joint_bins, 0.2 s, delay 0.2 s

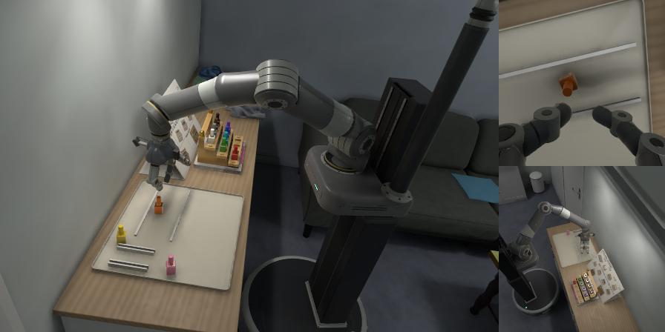R joints -29 56 -51 90 27 68 64, 655 -59 917, -3 -4 -100, -46 -89 5, 24, tips 0 -24 176, 30 123 159, 0 23 178, -30 122 159. Torso joints 797. Base. Camera 558 920 1687, -16 -81 -57, -99 10 13

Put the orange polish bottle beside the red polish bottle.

129 130 129 127 130 126 129 40 128 128 128 128 128 128 128 128 128 128 128 128 128 128 128 128
